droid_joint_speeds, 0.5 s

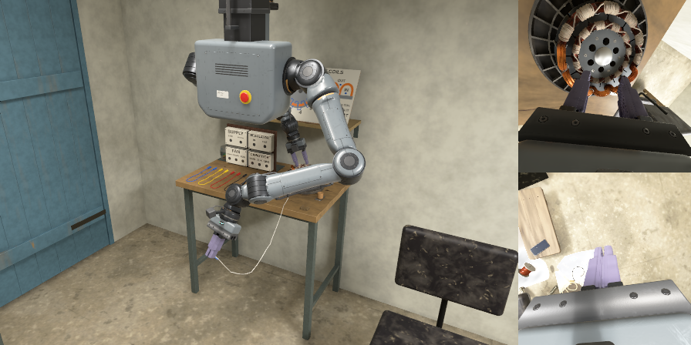R joints -31 40 -109 105 27 -51 80, -371 -95 141, -48 22 -85, 11 98 19, 3. L joints 54 13 -73 61 -60 -21 -45, 541 2 141, 10 -32 -94, 23 -91 34, 44. Torso joints 595. Base. Camera -1243 -782 869, 80 47 -37, 50 -86 0

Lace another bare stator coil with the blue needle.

[0.23, 0.26, 0.38, 0.47, -0.64, -0.14, 0.39, 0.99, 0.00, 0.00, 0.00, 0.00, 0.00, 0.00, 0.00, 0.53, -0.001, 0.000, 0.000, 0.000]
